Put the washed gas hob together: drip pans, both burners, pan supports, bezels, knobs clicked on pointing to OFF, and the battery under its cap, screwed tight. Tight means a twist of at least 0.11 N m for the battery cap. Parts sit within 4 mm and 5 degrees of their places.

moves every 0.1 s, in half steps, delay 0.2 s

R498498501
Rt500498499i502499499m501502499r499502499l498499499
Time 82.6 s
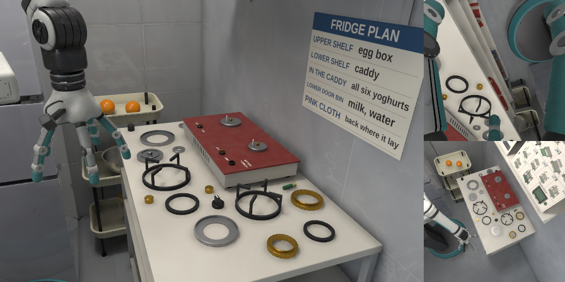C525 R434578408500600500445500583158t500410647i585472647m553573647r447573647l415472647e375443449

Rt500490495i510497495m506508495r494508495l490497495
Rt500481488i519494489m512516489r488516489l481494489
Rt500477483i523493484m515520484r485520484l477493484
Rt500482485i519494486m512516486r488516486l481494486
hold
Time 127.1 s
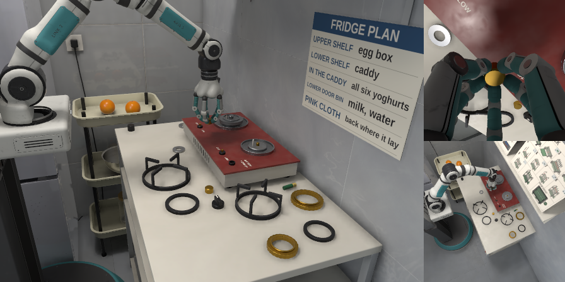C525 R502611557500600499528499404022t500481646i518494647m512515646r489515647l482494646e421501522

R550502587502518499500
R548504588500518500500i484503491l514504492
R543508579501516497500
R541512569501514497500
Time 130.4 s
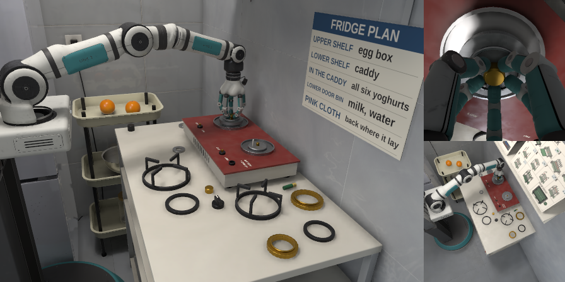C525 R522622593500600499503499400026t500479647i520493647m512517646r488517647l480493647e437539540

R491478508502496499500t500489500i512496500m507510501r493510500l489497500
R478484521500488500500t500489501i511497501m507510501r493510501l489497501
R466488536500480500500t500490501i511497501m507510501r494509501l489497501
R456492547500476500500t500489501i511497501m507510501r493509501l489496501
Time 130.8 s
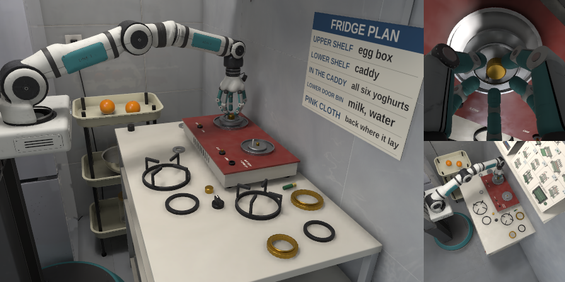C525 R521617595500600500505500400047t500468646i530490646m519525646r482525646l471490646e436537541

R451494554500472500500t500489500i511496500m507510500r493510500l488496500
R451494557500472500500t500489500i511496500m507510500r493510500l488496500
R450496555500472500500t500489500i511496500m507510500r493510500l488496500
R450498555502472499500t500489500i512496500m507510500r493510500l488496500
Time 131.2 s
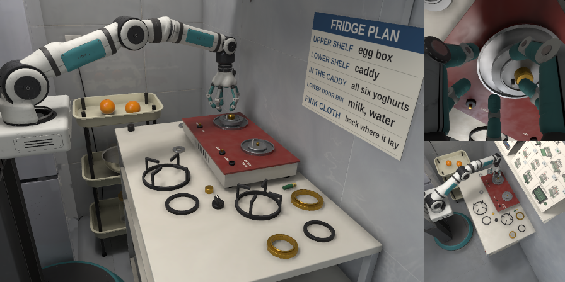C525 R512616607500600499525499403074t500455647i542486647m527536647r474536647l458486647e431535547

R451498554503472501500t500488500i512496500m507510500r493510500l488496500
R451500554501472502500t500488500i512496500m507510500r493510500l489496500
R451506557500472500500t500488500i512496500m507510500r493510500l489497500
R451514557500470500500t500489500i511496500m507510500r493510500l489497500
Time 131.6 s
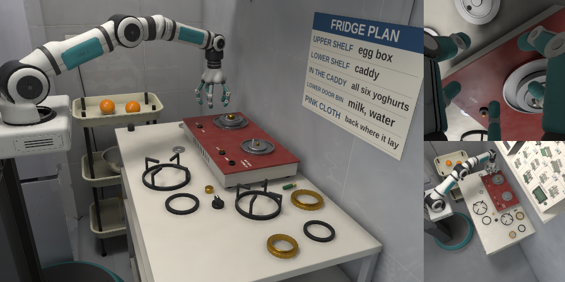C525 R501616620500600500545500411101t500441647i555482647m535548647r466547647l444482647e426535553

R451520554500472500500t500489500i511496500m507510500r493510500l488497500
R454534550503474501500t500489500i511497500m507510500r493510500l488496500
R459546544503476501500t500489499i511497499m507509499r493510499l489496499
R470556531500484500500t500492499i508498499l492497499
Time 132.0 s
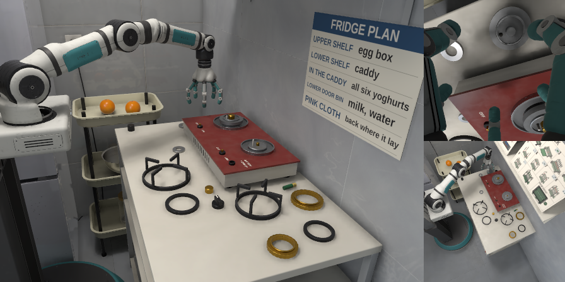C525 R491620633500600500564499423130t500427647i569477647m543560647r457559647l431478647e422542559

R481556519500490500500
R491542508t500498500l498499500
R496526500
R498510497
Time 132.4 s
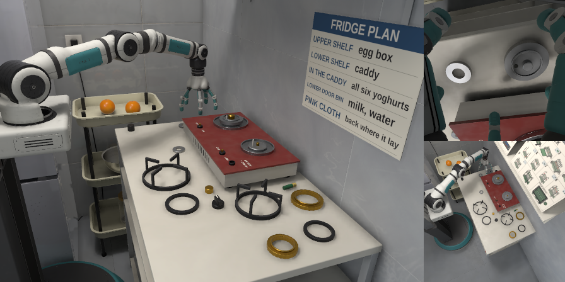C525 R485633640500600500572500431149t500417646i578475646m549567647r452567646l422475646e421551563

R498500497
hold
hold
hold
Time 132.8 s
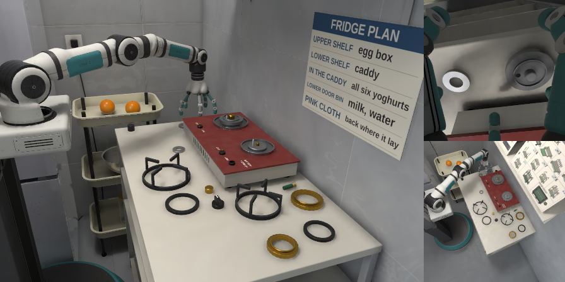C525 R485635640500600500572500430150t500417646i578475646m549567646r452567646l421474646e421552563

hold
R496496493
hold
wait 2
R501510497500498500500
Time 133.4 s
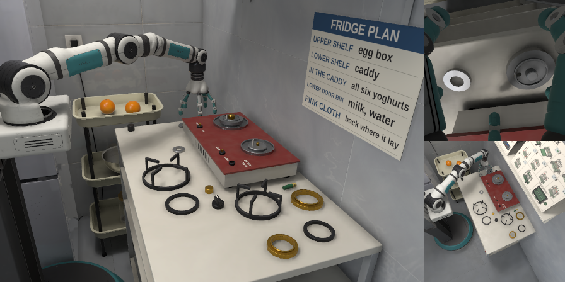C525 R485635640500600500572500430150t500417646i578475646m549567646r452567646l421474646e421551563

R501520497
R499524498
R496522498
R493516497
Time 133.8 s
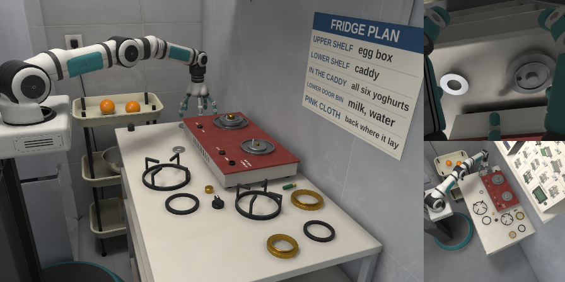C525 R485639640500600500572500431150t500417646i578475646m549567646r452567646l421474646e421555563

R488510496
R481502496
R475498494
R470498493
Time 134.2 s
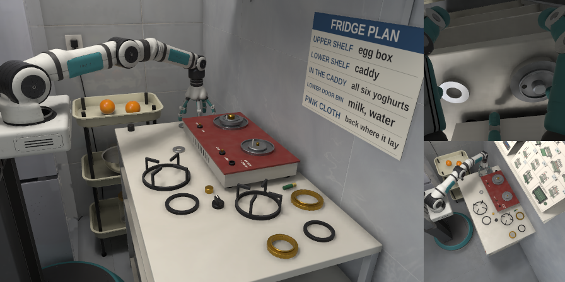C525 R483642640500600500572500431150t500417646i578475646m550568646r452567646l421474646e421553564

R470498493m499499501
R471496495m498498501
R471496495
R471498495m497498501
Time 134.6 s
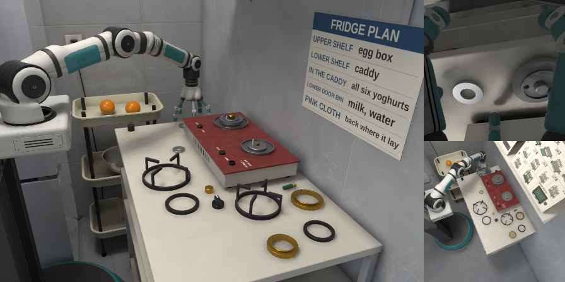C525 R477642640500600500572500431151t500417646i578475646m550569646r452567646l421474646e418544564

R473496495m497498501
R483494496
R493492497m498497501
R498492497
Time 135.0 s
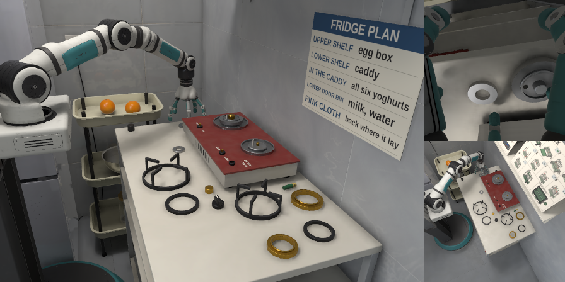C525 R472642639500600500573500431150t500417646i578475646m549568647r452567646l421474646e416539564

Rm500499500
Rm501501500
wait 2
R501492497
R501488497
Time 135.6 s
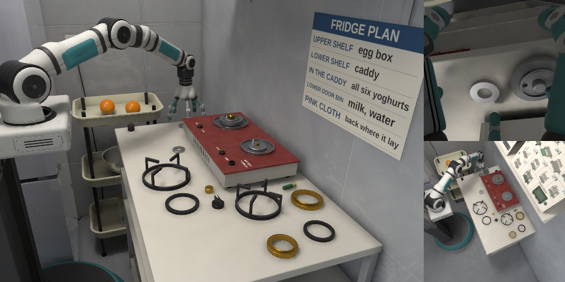C525 R472641639500600500572500431150t500417646i578475646m549567647r452567646l421474646e416538564

R505484497502504499500
R508482495502508499500
R513482494500512500500
R517486494500514500500t500502500i497501500m499499499r501498500l502501500
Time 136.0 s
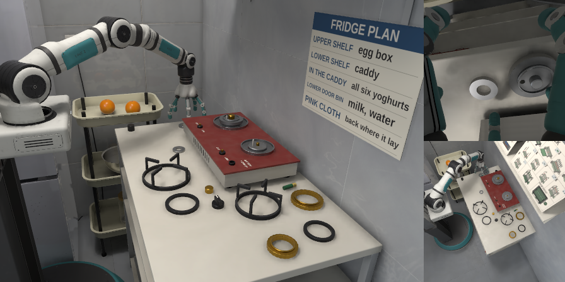C525 R473638639500600500570500429150t500417646i578475646m549567647r452567646l421474646e416537563

R522488493500516500500t500506500i494502500m497496499r503495500l505502500
R522490493500518500500t500509500i491503500m496494500r505492500l508503500
R522490493500518500500t500510500i490503500m495492500r506491500l510503500
R522492493500518500500t500508500i489503500m494491500r507491500l511503500
